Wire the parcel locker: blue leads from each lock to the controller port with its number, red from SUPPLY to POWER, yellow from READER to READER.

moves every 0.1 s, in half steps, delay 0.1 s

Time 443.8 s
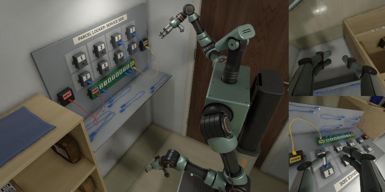C538 R519640597427567486475455414027t500478646i512522647m488521646e603665583 L490770423453582531424480438026t500522645i512478647m488479646e589724368

R501540496e498544499 L501542496e500542500
R501538496e498542499 L501542498e500542500
R501534496e492542499 L501536498e501542498
R503522497e479538500 L503522499e499538497
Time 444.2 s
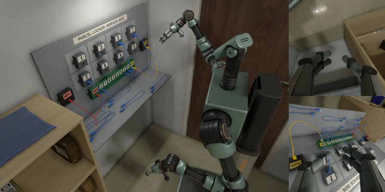C538 R519648597427567486475455414027t500478646i512522647m488521647e603673583 L490779422452582531424480438026t500522645i512478647m488479646e589733368

hold
R501498496 L501500498
hold
hold
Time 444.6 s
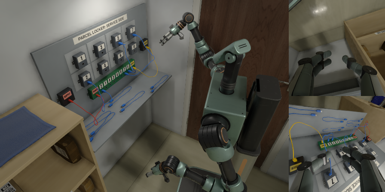C538 R520651597427567486476455414027t500478646i512522647m488521646e600678583 L490782423452582531424480438026t500522645i512478647m488479646e588738367

L501500498
R501508496501498498500
R500532494501490496500
R499562491502480492500
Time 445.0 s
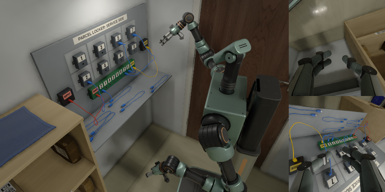C538 R520652597427567486476455414027t500478646i512522647m488521646e601678583 L490782422452582531424480438026t500522645i512478647m488479646e588738367

R499588489504472489500
R502604488502466488500
R502608486499464489500
R506610483497462491500
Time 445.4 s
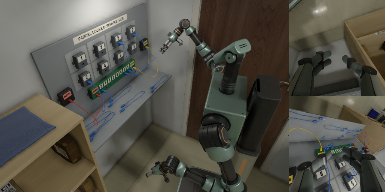C538 R519669595435572475489458410027t500478646i512522647m488521647e607682582 L490782422452582531424480438026t500522645i512478647m488479646e588738367

R508610482496462494500
R509612484493460496500
R511608485492462499500
R507610485491462503500
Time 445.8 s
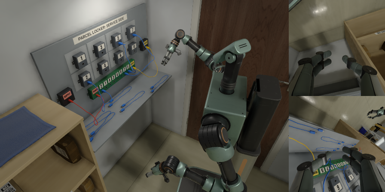C538 R521692592448573456511455411027t500478646i512522647m488521646e610688581 L490782422452582531424480438026t500522645i512478647m488479646e588738367

R503612484491464508500
R494608485490466511500
R483608488493466515500
R466604493498468518500
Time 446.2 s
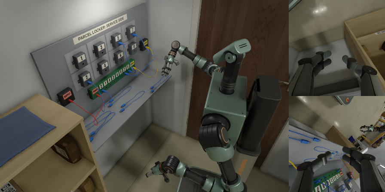C538 R522715589458567439535450421027t500478646i512522647m488521646e605699577 L490782423452582531424480438026t500522645i512478647m488479646e588738367

R449592502506474521500
R436580509514480521500
R434560514520486517500
R440540516523490512500
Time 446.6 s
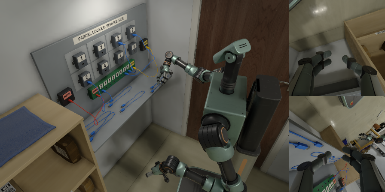C538 R512735589462563432557458429027t500478646i512522647m488521647e588709571 L490782423452582531424480438026t500522645i512478647m488479646e588738367

R453524514520496509500
R466518508515498505500
R480512502510500503500
R490508497506500502500
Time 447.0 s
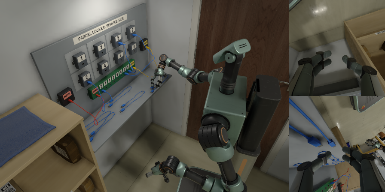C538 R502742592461568438563471428027t500478646i512522647m488521647e577707568 L490782422452582531424480438026t500522645i512478647m488479646e588738367

hold
hold
hold
hold
hold
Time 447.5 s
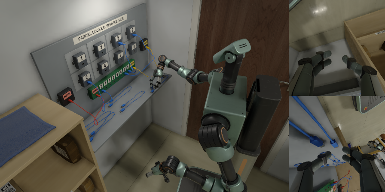C538 R500744592460569440563473427027t500478646i512522647m488521647e576708568 L490782422452582531424480438026t500522645i512478647m488479646e588738367

R496516492500502500500
R494532487500504500500t500501500i500499500
R495538488t500505499i500496499m500497499
R497528495t500503500i500496500m500497500
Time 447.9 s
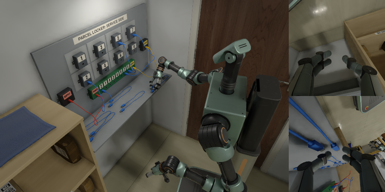C538 R499748591459569441562473426026t500478645i512521647m488521646e576709567 L490782422452582531424480438026t500522645i512478647m488479646e588738367

R501516498t500507498i500494498m500495499
R503510499t500517493i500485495m500486495
Rt500527486i500477490m500477491
Rt500521489i500481492m500481492
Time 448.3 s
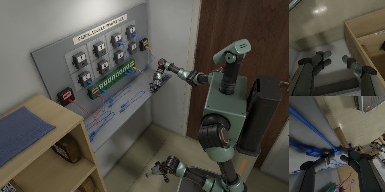C538 R499751590459569441562473426008t500489642i512515645m488512644e576710566 L490782422452582532424480438026t500522645i512478647m488479646e588738367

Rt500523486i500473487m500483492
Rm500491496
R503498499t500523487i500469486m500490496
R503488499
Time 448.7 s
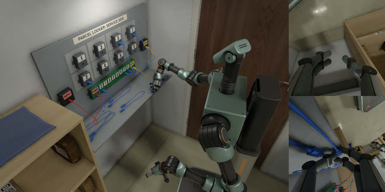C538 R499751591459569441562473426000t500493641i512516645m488499639e576710566 L490782422452582532424480438026t500522645i512478647m488479646e588738367

R505474497i500469485
R508462494t500521488i500468484m500492496
R509466492t500516492i500472487m500495498
Rt500511496i500476490m500499500
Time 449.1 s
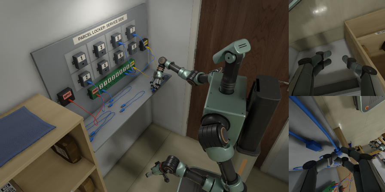C538 R500746590459570441562473426000t500493641i512517647m488499640e577710567 L490782423452582531424480438026t500522645i512478647m488479646e588738367

Rt500506498i500480492m500503502
hold
Rt500509496
R501496498
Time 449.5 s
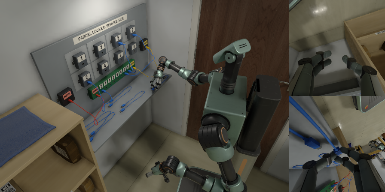C538 R500745590459570441562473426000t500491643i512515647m488501642e578710567 L490782422452582531424480438026t500522645i512478647m488479646e588738367

R501494496499498502500
R507490484502494507500
R513486466503488516500
R515484448505480523500
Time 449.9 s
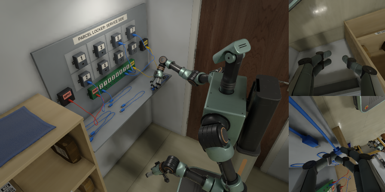C538 R500744588459569440564475428001t500491643i512515647m488501642e579711567 L490782422452582531424480438026t500522645i512478647m488479646e588738367

R510482436504474527500
R505478432505472529500
R500474430507472530500t500510496m500499500
R494466427510472528500
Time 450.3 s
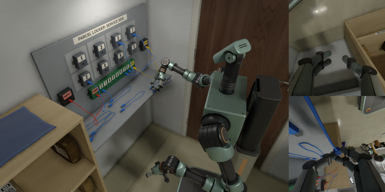C538 R502740576457563435579492440001t500491643i512515647m488501642e588716566 L490782422452582531424480438026t500522645i512478647m488479646e588738367

R487458424514474528500
R479444422519478527500t500511495i500480492
R472432426523482526500
R463416431525490525500
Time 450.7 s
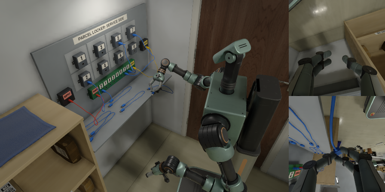C538 R499731561456562435588514454000t500491644i512515647m488501642e591720564 L490782422452582531424480438026t500522645i512478647m488479646e588738367

R458410440523500520500
R461420460515516513500
R463442479506528508500
R464468501504536508500
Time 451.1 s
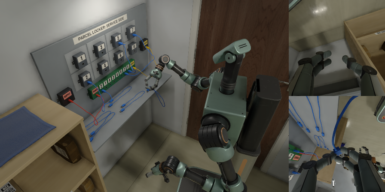C538 R490715551446565446583531454000t500491644i512515647m488501642e585720561 L490782422452582531424480438026t500522645i512478647m488479646e588738367

R463486515505538510500
R468498521505538510500
R470498520505540512500
R474498517501542509500
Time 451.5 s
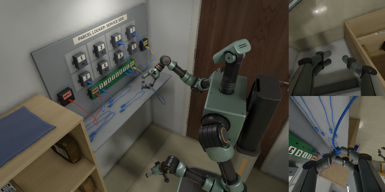C538 R482713554430563465566537435000t500491644i512515647m488501642e584722559 L490782422452582531424480438026t500522645i512478647m488479646e588738367

R477498513496540505500
R480498508491540503500
R485498506487538500500
R488498505484538499500
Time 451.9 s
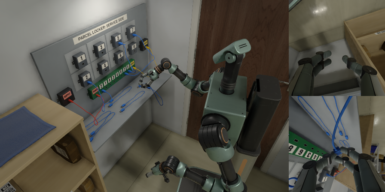C538 R477713558421559484544537418000t500491644i512515647m488501642e584727555 L490782422452582531424480438026t500522645i512478647m488479646e588738367

R491496503482536498500
R494498500480536498500
R496498501480536498500
R496498501480534498500
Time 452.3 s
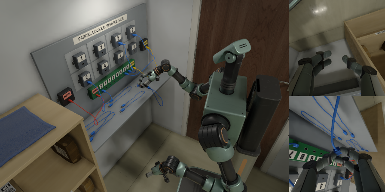C538 R475713559420559497521524405000t500491644i512515647m488501642e581730549 L490782422452582531424480438026t500522645i512478647m488479646e588738367

R496498501479534500500
R498498499477534499500
R498498499477534499500
R498496499477534499500
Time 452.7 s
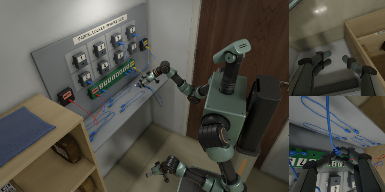C538 R474713559421561507497508400000t500491644i512515647m488501642e576732543 L490782422452582531424480438026t500522645i512478647m488479646e588738367

R498496499477534501500
R500496500475534500500
R500498500477532501500t500510496i500479491
R500498500477532501500
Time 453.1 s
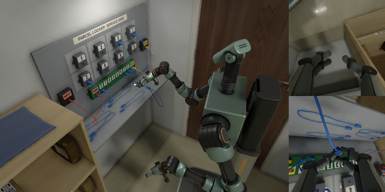C538 R473712560424563516473491404000t500490644i512515647m488501642e571733538 L490782422452582531424480438026t500522645i512478647m488479646e588738367

R500498500477532501500
R498496499476532503500
R497496501476534503500
R495496503476534503500
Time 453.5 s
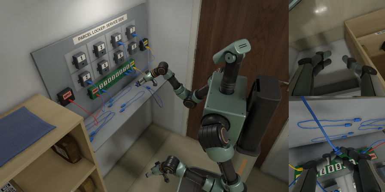C538 R473712560427565522453475415001t500490644i512515647m488501642e567734532 L490782422452582531424480438026t500522645i512478647m488479646e588738367

R490498505476534503500
R479498514476534503500
R462498526478532503500
R439500545487520502500
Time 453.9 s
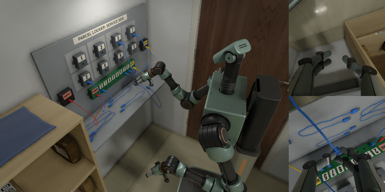C538 R469712563432568528435461435001t500490644i512514647m488501642e561732528 L490782422452582532424480438026t500522645i512478647m488479646e588738367

R425502562494510500500
R434500573t500513494i500479490m500498499
R451498574t500517492i500476489m500496498
R471496562t500520489i500474487m500493496
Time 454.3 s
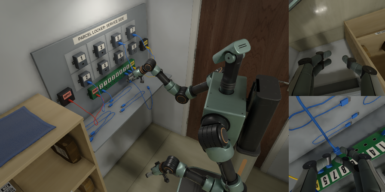C538 R455713576434569529430458442000t500490644i512514647m488500642e552723534 L490782422453582532424480438026t500522645i512478647m488479646e588738367

R483496545t500523487i500471485m500491495
R491496529t500522488m500493496
R494498517t500516492i500475488m500498499
R498496508501500503500t500510496i500480491m500503502
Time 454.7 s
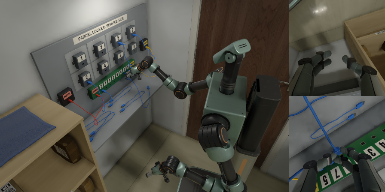C538 R452713584434569529431458441000t500491644i512515647m488497640e550717540 L490782422452582532424480438026t500522645i512478647m488479646e588738367

hold
Rm500502501
R503498499
hold
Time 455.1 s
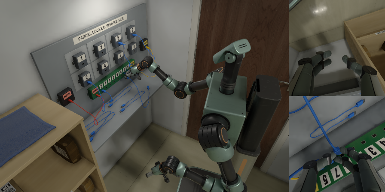C538 R451713585433568529431458441000t500490645i512515647m488500642e551717540 L490782422452582531424480438026t500522645i512478647m488479646e588738367

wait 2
R495496503503502497500
R485496506506504496500
R480494508508506494500
R480496508508506494500
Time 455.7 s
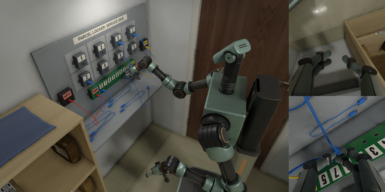C538 R449713586435569532429461441000t500490645i512515647m488500642e549715539 L490782422452582531424480438026t500522645i512478647m488479646e588738367

R485494508
R491496508
R494498506
R494500504
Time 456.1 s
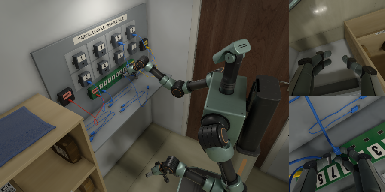C538 R446713588438569536427464442000t500490645i512515647m488500642e545712538 L490782422452582532424480438026t500522645i512478647m488479646e588738367

R492498504
R494498504
R494500504t500515492i500478489m500497498
Rt500519490i500475488m500495497
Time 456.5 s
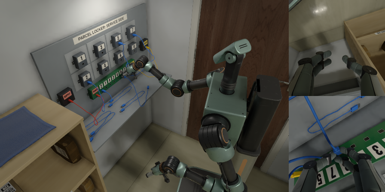C538 R445712588438570536427464442000t500490645i512514646m488500642e544711538 L490782422452582532424480438026t500522645i512478647m488479646e588738367

Rt500522487i500473486m500492495
Rt500524485i500470484m500491495
Rt500527483i500468482m500490494
Rt500528482i500466481m500490494
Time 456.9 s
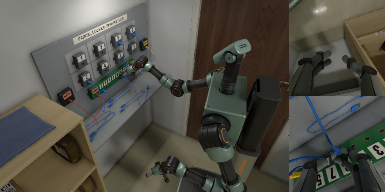C538 R445713589437569536427464442000t500491644i512515646m488497640e544710538 L490782422452582532424480438026t500522645i512478647m488479646e588738367

Rm500490494
R494500504
R491502508
R489502509
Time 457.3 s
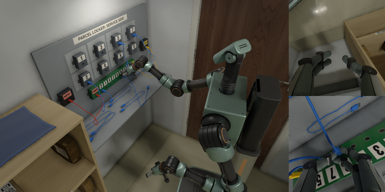C538 R444713589438570535427464442000t500491643i512515646m488496639e544710539 L490782422452582532424480438026t500522645i512478647m488479646e588738367

R486504512
R483506513
R481506513t500530480i500469485
R484506511
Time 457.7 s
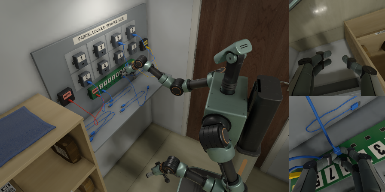C538 R443713590437570535427464442000t500491643i512515646m488496639e543708539 L490782422452582532424480438026t500522645i512478647m488479646e588738367

R483508513
hold
hold
hold
R492504506t500516492i500483494m500495497
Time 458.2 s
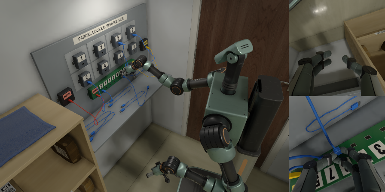C538 R443713590438570535427464442000t500492643i512515646m488496639e543707539 L491782422452582532424480438026t500522645i512478647m488479646e588738367

R501498503500502500500t500500501i500499500m500499500
R501498503t500499500i500501500m500501500
R502498501t500498500i500502500m500503500
Rt500497499i500503500m500504500
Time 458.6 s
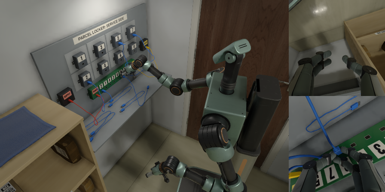C538 R443712590438570535427464442000t500489644i512517647m488497640e543708539 L490782422453582531424480438026t500522645i512478647m488479646e588738367

R507498498t500491500i500507500m500514503
R510496495t500490501i500508499m500518505
R513490492i500504499m500518505
R524476485t500494502i500499500m500513504
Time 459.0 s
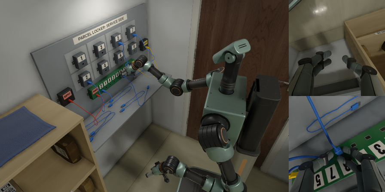C538 R444712589438570535427464442018t500481644i512523647m488510643e543709539 L490782422452582531424480438026t500522645i512478647m488479646e588738367

R538464474t500497501
R559454460501500503500m500505502
R574456448501500504500
R587468440502500507500
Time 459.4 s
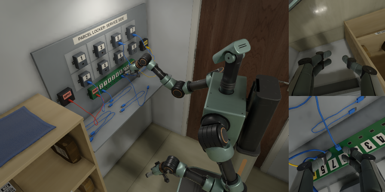C538 R453705583437569536427464442026t500478645i512522647m488520646e546713538 L490782422453582532424480438026t500522645i512478647m488479646e588738367

R591484439505500512500
R594496438506500515500
R594502436503500516500
R594502436502500513500
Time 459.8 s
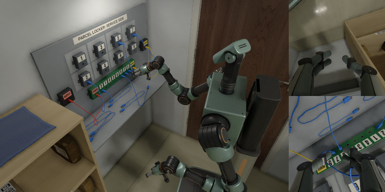C538 R471702571431562538430459441027t500477645i512521647m488521647e556726534 L490782422452582532424480438026t500522645i512478647m488479646e588738367

R592504437501498511500
R589510445498498499500
R583522460497502491500
R569544489499516491500
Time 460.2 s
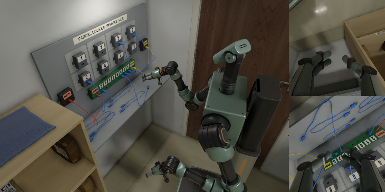C538 R490703559428559538433456440027t500477645i512521647m488521647e570737529 L490782422452582532424480438026t500522645i512478647m488479646e588738367

R556568514503528497500
R555580533508534501500
R556578541515534501500
R552574548515530494500
